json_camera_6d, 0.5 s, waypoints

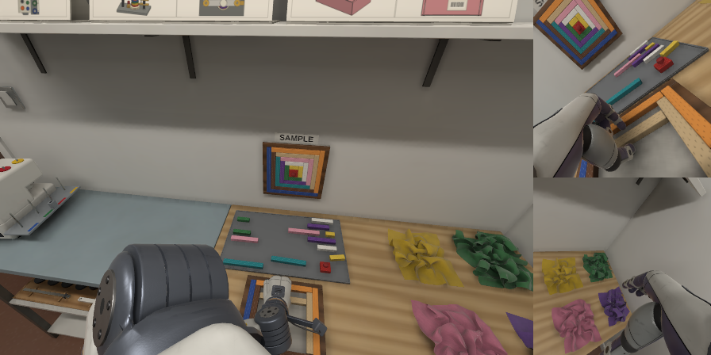R 448 45 308, 0 81 58, 86 -30 42, 96, tips 15 -12 123, 21 106 124, 4 106 125, -13 107 122, -28 104 102. L 50 368 702, 4 64 77, -13 77 -63, 13, tips 15 -27 124, 15 -67 125, 6 -44 69, -10 -41 62, -22 -40 57. Base. Camera 739, 0 -81 -58
{"right": {"position": [0.448, 0.045, 0.308], "rotation": [-0.518, -0.499, 0.695, 0.856, -0.302, 0.421], "gripper": 0.096, "thumb": [0.015, -0.012, 0.123], "index": [0.021, 0.106, 0.124], "middle": [0.004, 0.106, 0.125], "ring": [-0.013, 0.107, 0.122], "little": [-0.028, 0.104, 0.102]}, "left": {"position": [0.050, 0.368, 0.702], "rotation": [0.990, 0.079, -0.114, -0.133, 0.766, -0.629], "gripper": 0.013, "thumb": [0.015, -0.027, 0.124], "index": [0.015, -0.067, 0.125], "middle": [0.006, -0.044, 0.069], "ring": [-0.010, -0.041, 0.062], "little": [-0.022, -0.040, 0.057]}, "base": [0.000, 0.000, 0.000]}

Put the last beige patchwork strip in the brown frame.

{"right": {"position": [0.449, 0.046, 0.308], "rotation": [-0.517, -0.499, 0.695, 0.856, -0.302, 0.420], "gripper": 0.096, "thumb": [0.015, -0.012, 0.123], "index": [0.021, 0.106, 0.124], "middle": [0.004, 0.106, 0.125], "ring": [-0.013, 0.107, 0.122], "little": [-0.028, 0.104, 0.102]}, "left": {"position": [0.053, 0.353, 0.716], "rotation": [0.989, 0.085, -0.118, -0.134, 0.849, -0.511], "gripper": 0.013, "thumb": [0.015, -0.028, 0.124], "index": [0.015, -0.066, 0.125], "middle": [0.006, -0.044, 0.073], "ring": [-0.010, -0.041, 0.065], "little": [-0.021, -0.040, 0.059]}, "base": [0.000, 0.000, 0.000]}
